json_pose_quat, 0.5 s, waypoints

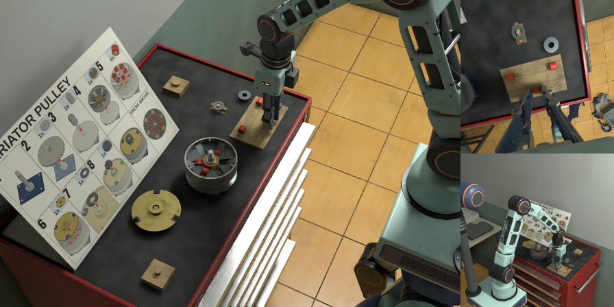R 436 -73 37, 0 0 -100, 2 -100 0, 24. Base. Camera 89 809 1085, 29 -55 -78, -89 -46 0
{"arm": {"position": [0.436, -0.073, 0.037], "rotation": [0.002, -1.000, -0.010, 0.000], "gripper": 0.024}, "base": [0.000, 0.000, 0.000]}

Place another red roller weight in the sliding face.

{"arm": {"gripper": 0.008}, "base": [0.000, -0.001, 0.001]}
